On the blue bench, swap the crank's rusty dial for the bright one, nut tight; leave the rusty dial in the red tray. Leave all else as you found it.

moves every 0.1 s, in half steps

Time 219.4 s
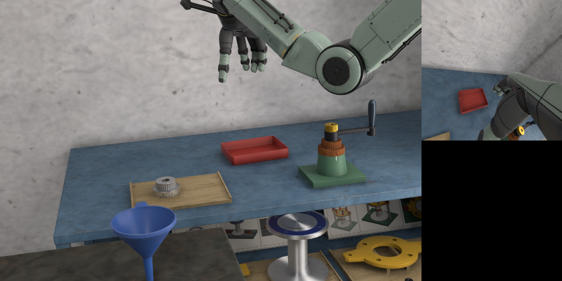C518 R512571612492600505552500585115t519487648i527625649m505626650r484626645e565557537

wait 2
Ri501500500m501500500r500488501
Ri502500500m502500500r500451492
Ri503500500m502500500r502430465
Rm502500500r503439437
Rr504471444
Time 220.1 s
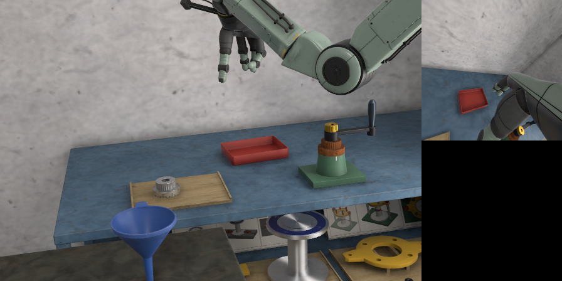C518 R512571612492600505552500585115t519487647i530625649m507626650r485555612e565557537

hold
Rr500500491
Ri500499500
R518502495504502502500t500504501i500494501m500496500
R543508486509504504500t500507501i500491501m500493500
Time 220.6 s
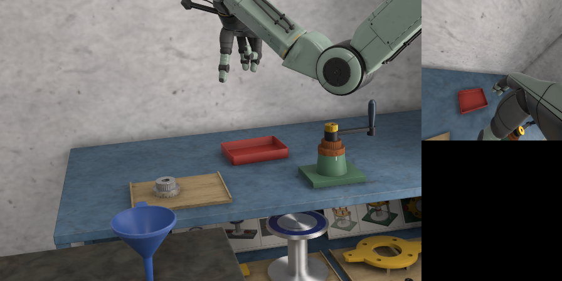C518 R514571611492600506553499585115t519488648i530623650m508625650r487548580e566558537

R571514479512508507500t500510501i500489500m500490500
R591516472516510509500t500510500i500489500m500489500
R601520470519512511500t500510500i500490500m500489500
R601524470519512511500t500511500i500490500m500489500
R601530470516510507500t500511500i500489500m500489500
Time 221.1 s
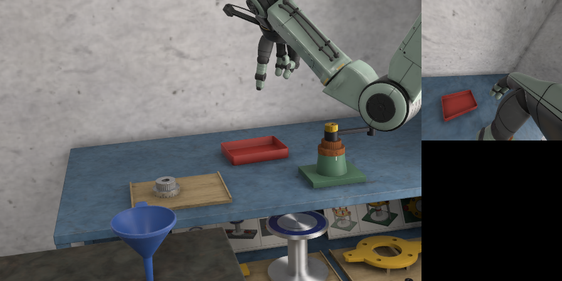C518 R537575605484596522561492579084t520503649i530605650m508608650r487548580e586575524

R598538471515510506500t500511500i500490500m500489500
R595544472515510506500t500509500i501496500m500495500
R593548473513508506500t500503500i500497500m500495500
R585548476511508505500t500503500i500499500m500497500
R575544478511506505500t500504500i500496500r500500499
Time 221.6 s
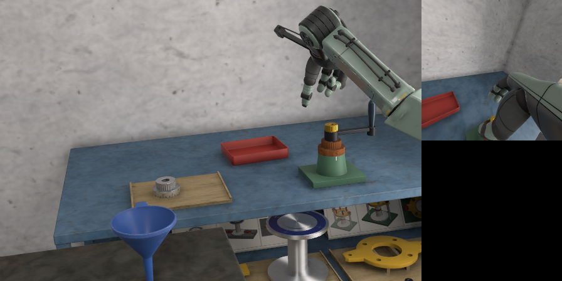C518 R563587598480591536567486573063t520515649i530596650m508597650r487548580e613585505

R557536484507506503500t501519498i499490499m500491498r500500497
R538524488505504502500t500501500i501500500m500499500r499500500
R522514494i500503500r500500501
R512508499
R504504500i500502500
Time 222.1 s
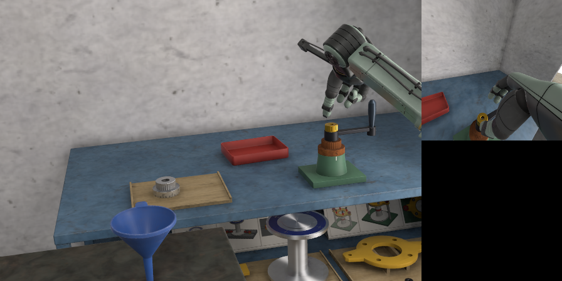C518 R572593595479589540569485570058t520518649i531595650m508595650r487548580e623586496

hold
hold
hold
hold
R498504504493500497500t500503500i500498500m500498500
R494508508484502491500t500506500i500494500m500494500
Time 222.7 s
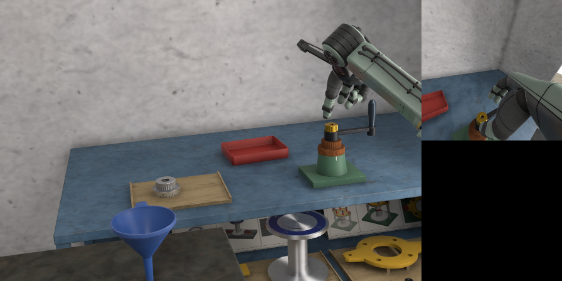C518 R573593595481591537569486571057t520518649i531594650m508594650r487548580e622586496

R493514512475502487500i500491500m500491500
R489516515470500484500t500505500i500495500m500495500
R490516518470500484500t500504500i500495500m500495500
R491516516470500484500t500504500i500497500
R493514512473500486500t500504500
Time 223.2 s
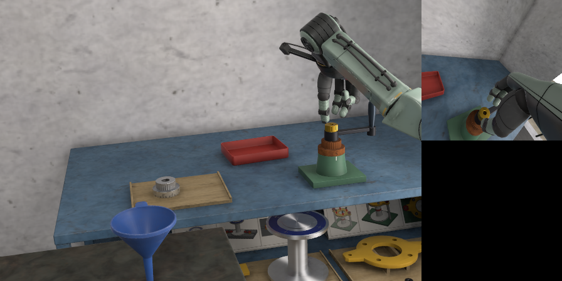C518 R570598598494599511569496573041t520526649i531585650m508585650r487548580e609584510

R493512510477500488500t500510498i500495499m500495498r500500498
R495516507484498491500t500501500i500499500m500499500r499500500
R498522504491498496500i500501500r499500500
R501524503496500498500m500502501r500500501
R502522501i500501500
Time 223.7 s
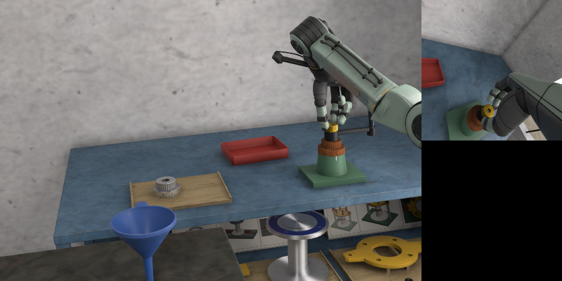C518 R570603599500600500568500573037t520528649i531585650m508584650r486548580e605582516

R500514500
R498506499500500500500
hold
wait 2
R502498501t500504500i500497500m500497500
Rt500506500i500496500m500495500
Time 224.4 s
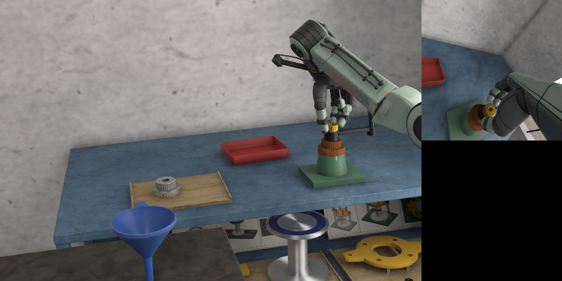C518 R570605599500600500568500573038t520528649i531585650m508584650r487548580e605582515

Ri500496500
R500500500500498500500t500505500i500496500m500495500
Rt500499500i500496500m500495500
R500500500500496500500t500499500i500496500m500495500
R500500500500486500500i500495500m501500500
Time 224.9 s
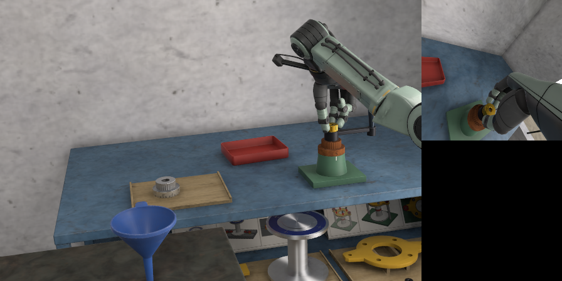C518 R570605599500600500567500575027t520532649i531578650m508577650r487548580e606582515

R501500498500474500500t500501500i499500500m500499500
R501500498500458500500t501515496i499495498m500493497r500500498
R501500498500444500500t502529491i498488496m499486494r500500496
R501500498500434500500t504537486i498482494m499482492
R502500501500428500500t503535486i498482494r500500496
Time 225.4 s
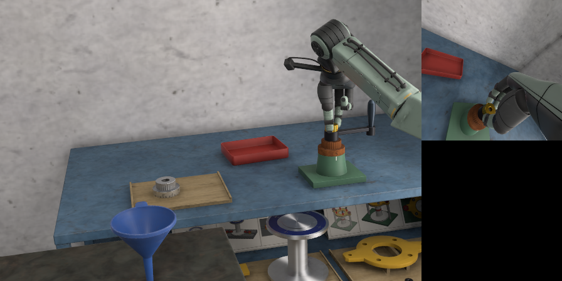C518 R570605599501600500535500594022t521535648i530577650m508576649r487549577e613585508

R502500501501426503500t502535486i498481493m499482492r500500497
R502498501501428503500i497482494r500500497
R502498501500432500500r500501497
R502500501500432500500
R502500501501432503500i498481493r500501497
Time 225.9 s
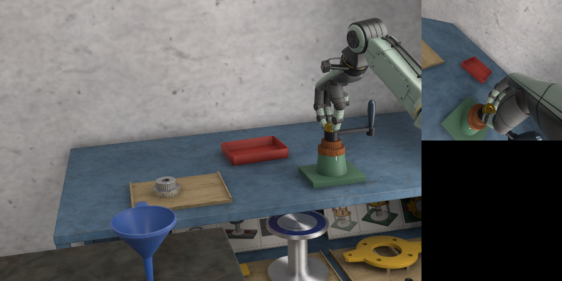C518 R570605599501600500462500593021t521536648i530577650m507575649r487549572e619585504

R502498501499432502500
R502498501500438500500r500501497
R502498501500462500500
R502498501499486502500
Rt501534486r500501499
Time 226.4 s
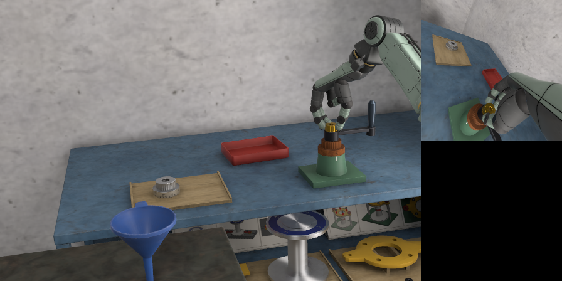C518 R570605599500600500427500568021t521536648i532576650m507575649r487551568e619585508

Rt500532488i496483494m500485493
Rt499526491i497486495m501487495r500501499
Rt500529489i497484495m500486494
Rt501533487i497482494m500484493
Rt501535486i497481493m499483492
R501498503t500526491i498485496m500487495
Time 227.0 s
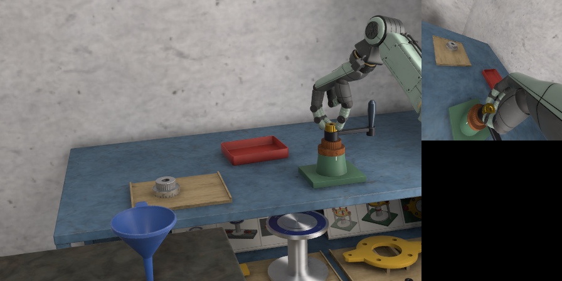C518 R570605599500600500427499568021t521536648i531577650m507575650r487552567e619585508

R497498521t500509498i499495499m500495499
R493498541t500499500i500501500m500501500
R485498548
R476502544500500500500t498506499i500504501m500505501
R466502529t501509498i500503500m500503500
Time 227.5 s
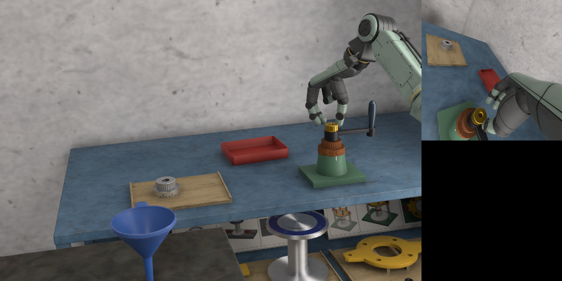C518 R568605608500600500427500568032t516526649i531578650m507576650r487552567e617584516

R459500508t505508498i500504500m500504500
R460498487t506503499i500505500m500507500r500499504
R466498474t507500500r500499506
R483500464t507495501r500499506
R504502460t506493502m501501500r500499507
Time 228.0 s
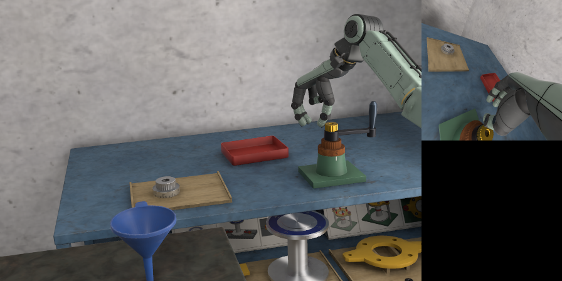C518 R560604604500600500427500568027t521536647i531583650m508583650r487550573e615583516

R521504468t504492502r500499506
R533504480t500489503r500498505
R537502495t496488502
R535502509t493489502
R527502523t490494501r500500501
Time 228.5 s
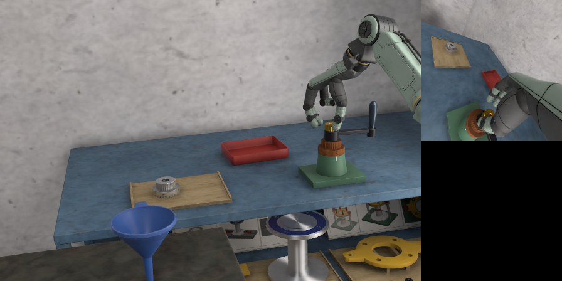C518 R568605601500600500427500568042t525522650i531583650m508583650r487548579e618584511

R514502532t490500500
R497500531t493504499
R483500528t496507499
R473500517t499509499
R466498507t502510499
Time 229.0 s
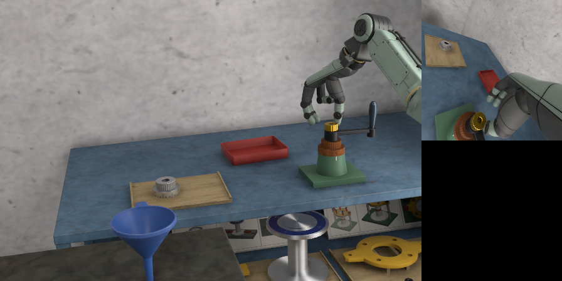C518 R566605609500600500427500568041t511523649i531583650m508583650r487548580e616583517

R464500493t506510499
R466500478t510509499
R479500463t512504500
R500502456t511498501
R520504465t508494502
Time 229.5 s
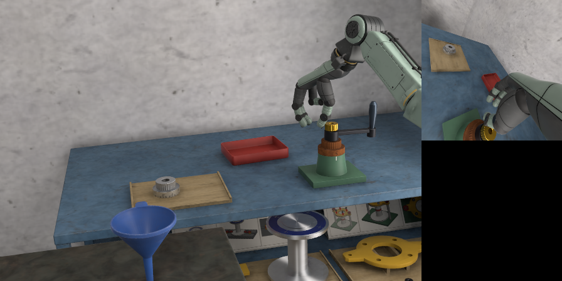C518 R560604603500600500427500568026t521538647i531583650m508583650r487548580e616584514

R533504480t504491502
R539502495t499489502
R535504509t494488502
R527504523t490490502
R517502531t489496501
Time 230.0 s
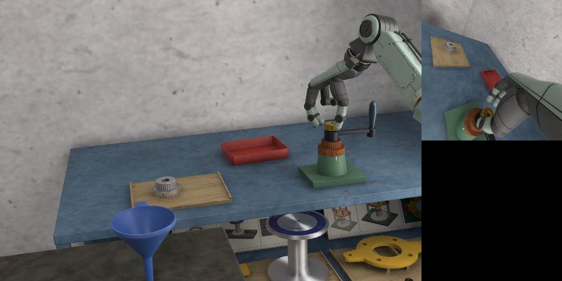C518 R568605603500600500427500568044t527520650i531583650m508583650r487548580e618584512

R502500536t488503499
R486500533t490508499
R471500520t494511498
R464498506t499512499
R465500491t504510499
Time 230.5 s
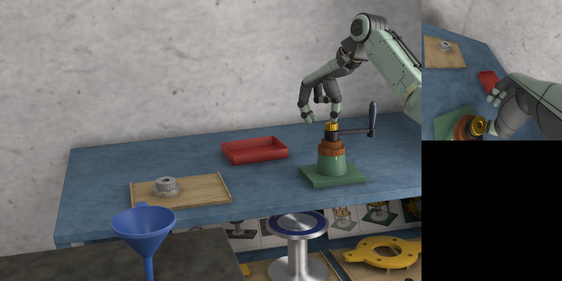C518 R565605609500600500427500568038t510525648i531583650m508583650r487548580e616583518

R468500477t508508500
R480500465t511504500
R501502459t511498501
R520504465t509494502
R532504477t505489503
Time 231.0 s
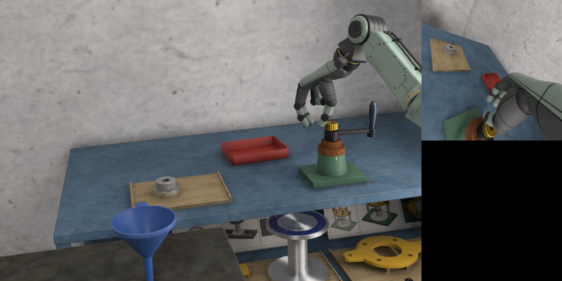C518 R562604601500600500427499568023t525541646i531583650m508583650r487548580e616584513

R538504493t500486503
R538504508t495484503
R529504524t490486502
R518502534t488492501
R500502535t487501499
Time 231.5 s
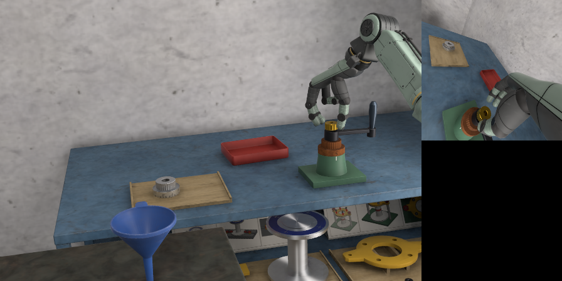C518 R569604604500600500427500568046t524518650i531583650m508583650r487548580e618584513

R484500530t491506499
R472500518t495509499
R466498507t500510499
R465500491t504511499
R467500477t509510499
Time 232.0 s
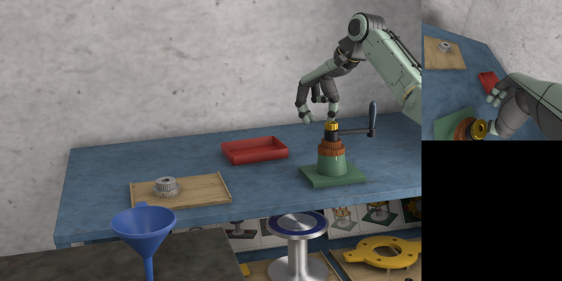C518 R562604608500600500427500568033t508530647i531583650m508583650r487548580e615583518

R481500463t512506500
R499502458t513499501
R518504464t510494502
R534504478t506490503
R540504494t501488503
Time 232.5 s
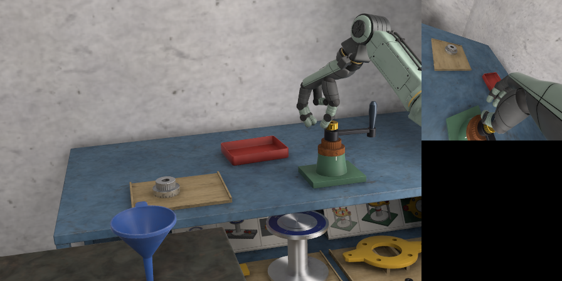C518 R564604600500600500427500568026t529537647i531583650m508583650r487548580e617584512

R537504505t496487503
R532502501t491488502
R527500492t490493501
R516500489t490498500
Rt496503499
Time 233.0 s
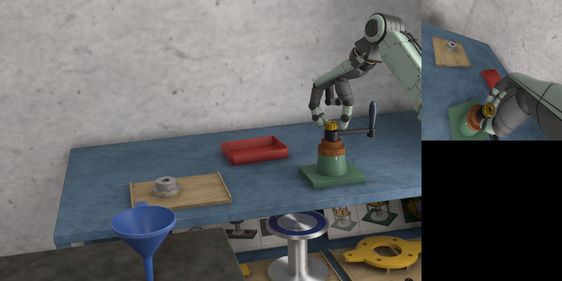C518 R570604599500600500427500568040t519523650i531583650m508583650r487548580e619585509

Rt498505499
Rt501505499
hold
hold
R498500523500504500500
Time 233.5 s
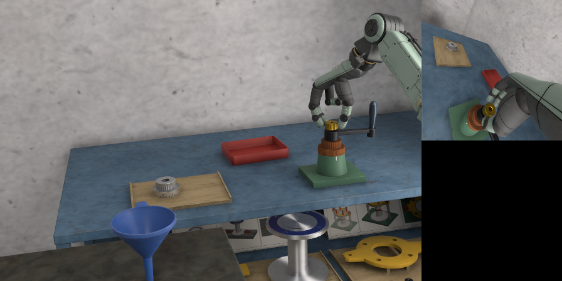C518 R570604600500600500427500568035t519529648i531583650m508583650r487548580e619585509

R494502543500506500500
R488502543500506500500
R481500533500508500500t500505500
R472500523502508501500t502508499
R465500511502508501500t504510499
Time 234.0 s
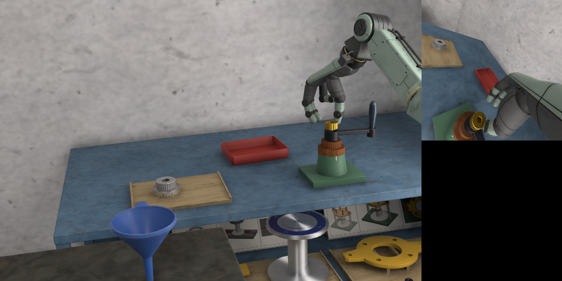C518 R567604609500600500431500573041t514523649i531583650m508583650r487548580e616583516

R461500494500508500500t507510499
R465500480500508500500t510508500
R480502467500508500500t510501501
R500504461500508500500t507497501
R518502469502508501500t503495501
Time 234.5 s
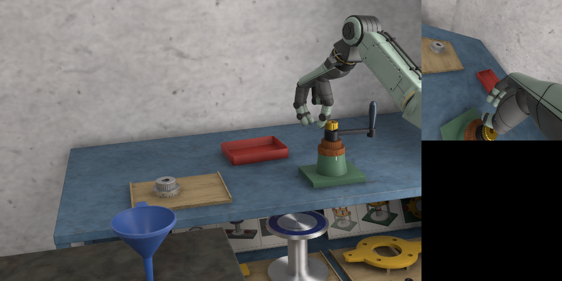C518 R561604603501600500437500578028t525536648i531583650m508583650r487548580e615584513

R530500481502506501500t500493501
R536500494500506500500t497493501
R534502506498508499500t493494501
R528502521500508500500t491498500
R519500530500506500500t490502500
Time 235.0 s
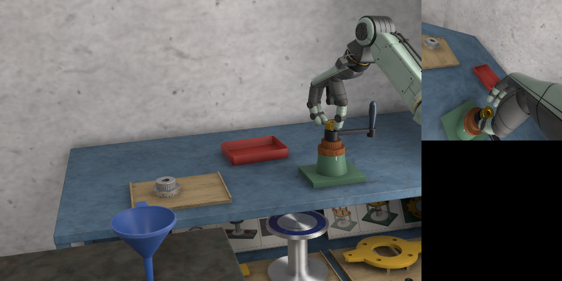C518 R570604603500600500443500582042t522522650i531583650m508583650r487548580e618585509

R506500536500506500500t492506499
R492500534500506500500t497508499
R478500525502506501500t501508499
R469498515502508501500t503507499
R465498500500508500500t506505500
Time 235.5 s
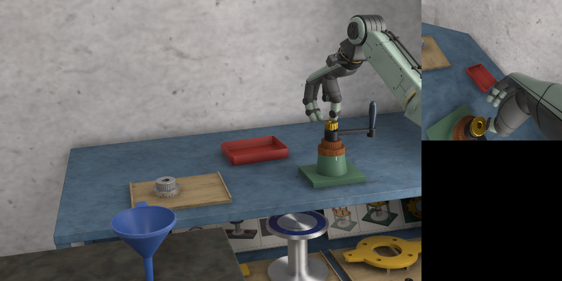C518 R566604610500600500448500586031t513533647i531583650m508583650r487548580e616584514

R465502489500508500500t507502500
R476502474500508500500t508497501
R492500464500506500500t506494501
R511500465500506500500t503492502
R526502475500508500500t500491502
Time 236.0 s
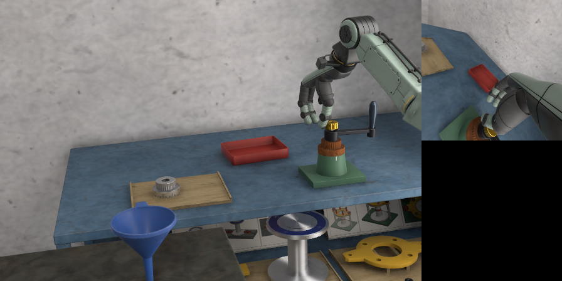C518 R563604603500600500454500589031t525533648i531583650m508583650r487548580e616584510

R534502487500508500500t497492502
R537502496500506500500t494494501
R527500492t492498500
R516498483t492502499
R508498486t496503499
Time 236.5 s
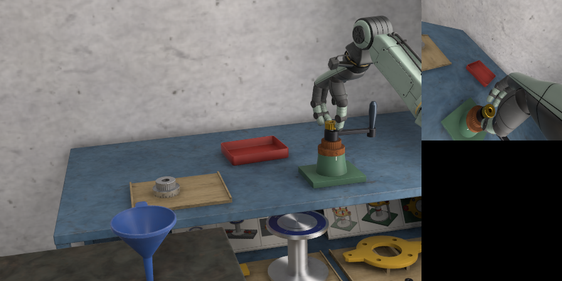C518 R570604600500600500457500590039t519525649i531583650m508583650r487548580e619585505

Rt500503499
Rt501503500
hold
Rt501501500
hold
hold
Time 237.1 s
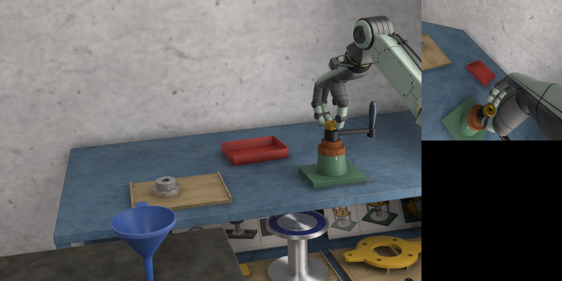C518 R570604599500600500457500590035t519529649i531583650m508583650r487548580e619585504

Rt500504500i500496500m500497500
R500502500t500505500i500495500m500495500
Rt500505500i500495500
R500500500500498500500t500505500i500495500m500495500
R500500500500494500500t500499500i500499500m500495500
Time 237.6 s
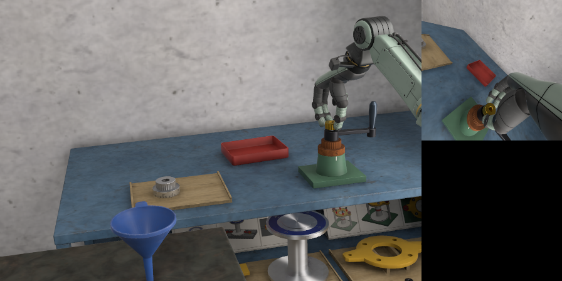C518 R570604599500600500457500590026t519533649i531578650m508579650r487548580e619585504

R500500500500488500500t501506498i499497499m500498499r500500499
R500498500500466500500t502517495i499493497m499494497r500500497
R500498500500444500500t502527491i498488496m499490495r500500496
R502496501500438500500t502527491i498487496m499488495
R502496501500440500500i498486496r500500497
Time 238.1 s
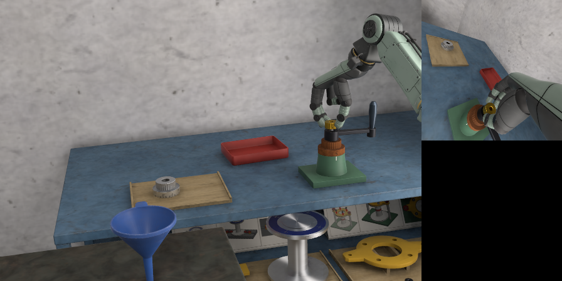C518 R570604599500600500431500573022t520536648i531577650m508577649r487549577e619585509

R500496500500442500500r500500497
R499496502498444499500m500488495r500500497
R501496503497460501500r500500497
R502498501499484502500r500501497
hold
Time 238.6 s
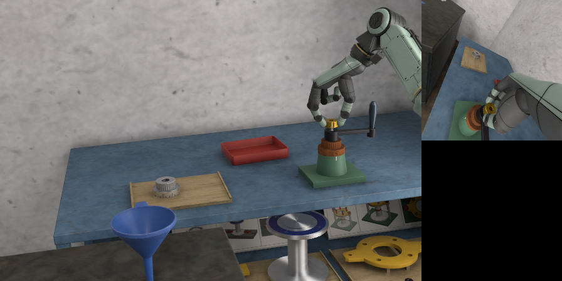C518 R570603600500600500406500534022t520536648i531577650m508577649r487549572e618583518

Rr500501497
hold
hold
R499482502r500501498
R496464500
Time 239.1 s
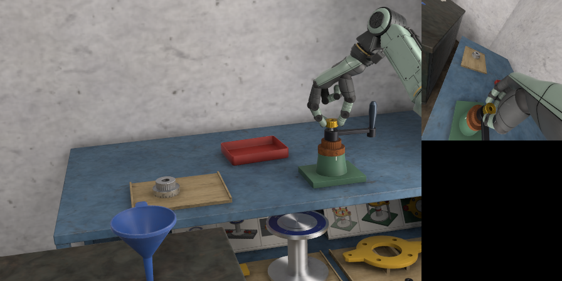C518 R570602599500600500406500534022t520536648i531577650m508577649r487550569e618583519

R482466496500508500500
R465484495498516499500
R446512494500524500500
R432538492500528500500
R432562490500526500500
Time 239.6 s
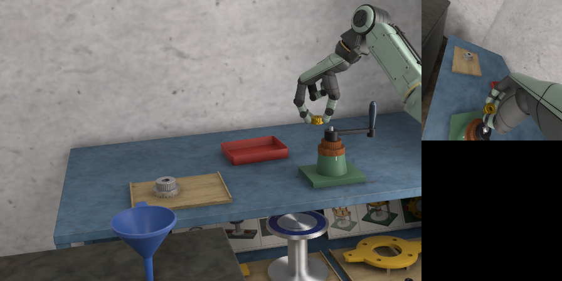C518 R561600598500600500412500547022t520536648i531577650m508577649r487551567e615583517

R439574491502522501500
R442578492502520501500
R442578492502518501500
R444576493502516501500
R449572493501516503500
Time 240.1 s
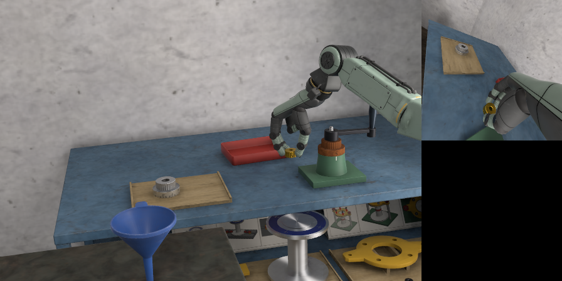C518 R543622596501600499424502565022t520536648i531577650m508577649r487551567e614584511

R459560493503514503500
R472546494504510502500
R484534497
R492528499
R498524499
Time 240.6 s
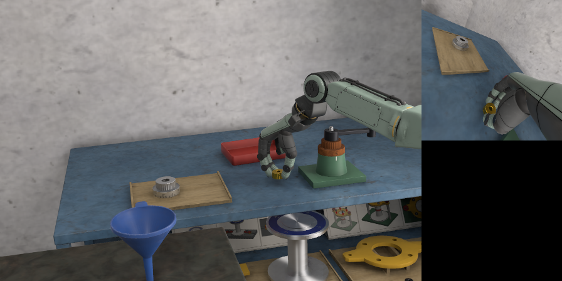C518 R535634595500600500429500570022t520536648i531577650m508577649r487551567e613584509

R500520500
R500512500
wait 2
Rt501519494i498490497m500491496r500501500
Rt500506498i499497499m500497499
R500498500501502503500t500499500i500501500m500501500r500499500
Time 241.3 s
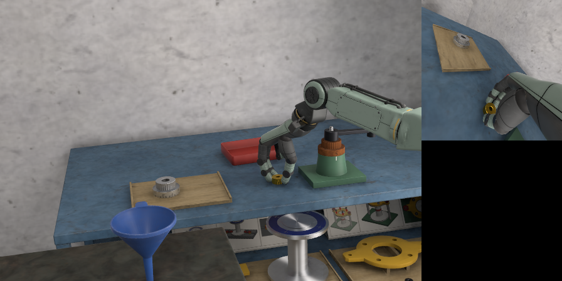C518 R535637595500600500429500570023t520535648i531577650m508577649r487551567e613584509

R500494500r500499500
R503478499i500501500m500501500
R503460499t500500499i500501500m500501500
R509452500502502501500t500498500i500503500m500503500
R517450501502508501500t500493500i500507500m500507500r500499504
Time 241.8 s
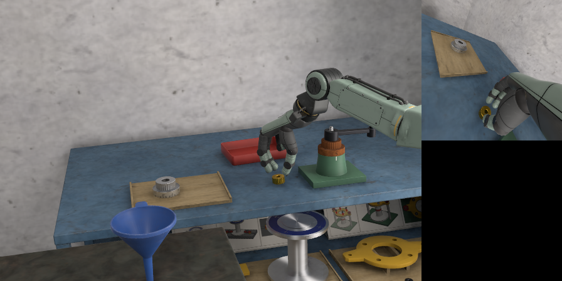C518 R536630595498600502430498571027t520534648i531580650m508580649r487550567e614584508

R539444502505516502500t500490501i500509500m500510500r500499506
R559438504509524504500t500489500i500510500m500510500r500499506
R571434503511530505500t500493500r500499507
R573432504511532505500t500496500r500499506
R575436504511532505500r500499505
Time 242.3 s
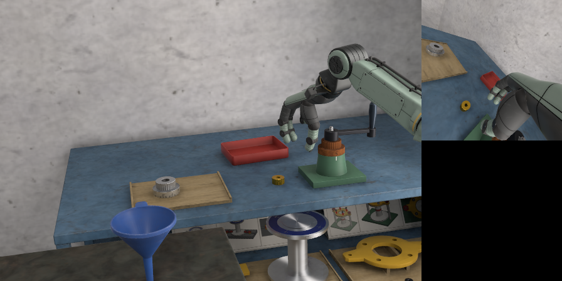C518 R551612596495599511448488585051t519521648i531592650m508592650r487548577e620586500

R579442504511532505500
R585452505511530505500
R589462506510530502500
R585472505510526502500
R575482504507522503500
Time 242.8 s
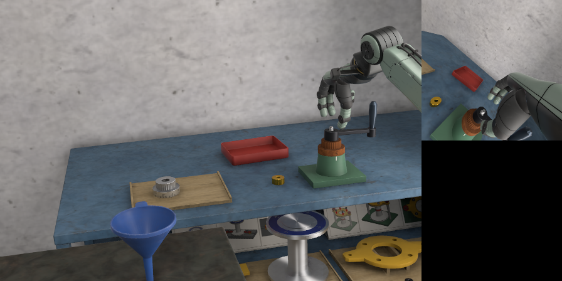C518 R574600598494597522474477594052t519521648i531592650m508592650r487548579e627585489

R553490504506516501500
R533494504504510500500
R518496504503506499500
R508500501
R504502500
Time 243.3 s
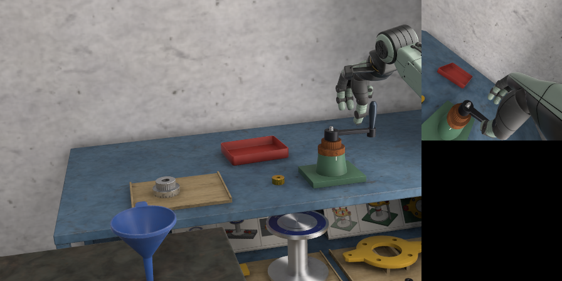C518 R583598599495597526483474595052t519521648i531592650m508592650r487548579e628585484

hold
R500500500
hold
hold
R500508504493500501500t500502500i500498500m500499500
R500514509484500502500t500505500i500495500m500495500
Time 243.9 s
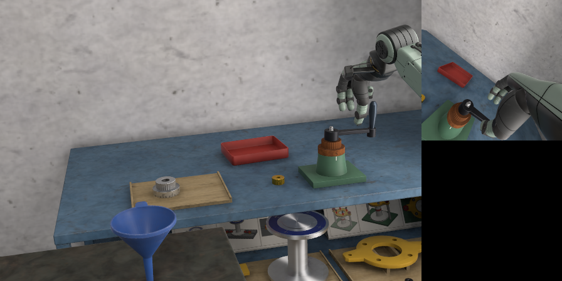C518 R583599599495597524483476595052t519521648i531592650m508592650r487548579e628585485

R498520514478500501500
R497524516473500501500t500504500i500495500m500495500
R498522514475500502500t500503500i500495500m500496500
R500518511479498502500t500503500i500495500m500496500
R501520507487500501500t500503500i500495500m500496500
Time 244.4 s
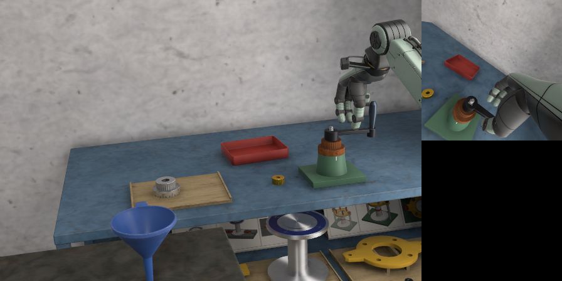C518 R583605602494600502482497598038t520527648i531583650m508584650r487548579e622586498

R501524503493500501500t500504500i500495500m500496500
R500524500t500504500i500495500m500496500
R500520500t500504500i500495500m500496500
R500514500t500504500i500495500m500496500
Rt500504500i500495500m500496500
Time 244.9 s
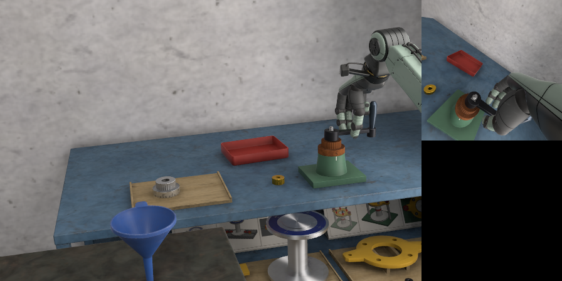C518 R583610602493600499482500598027t520532649i531577650m508579650r487548579e622586498

Rt500504500i500495500m500496500
Rt500504500i500495500m500496500
Rt500504500i500499500m500496500
Rt500504500m500495500
Rt500504500m500495500
